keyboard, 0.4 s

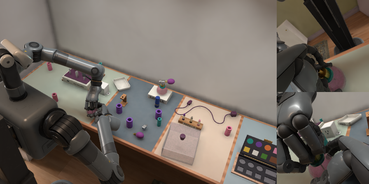R -243 1200 1107, -84 46 30, 35 1 94, 62, tips 18 8 124, 27 85 125, 6 87 125, -14 43 56. L -242 1159 1105, 0 100 1, 21 -1 98, 19, tips 17 -22 107, 26 -71 109, 6 -44 75, -13 -40 66. Base. Camera 1230, 2 68 73, 100 -3 0

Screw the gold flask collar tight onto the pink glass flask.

R> x15 middle 0 -1 0 L> d1 r1 w2 q27 x2 thumb 0 -1 0 index 0 3 0
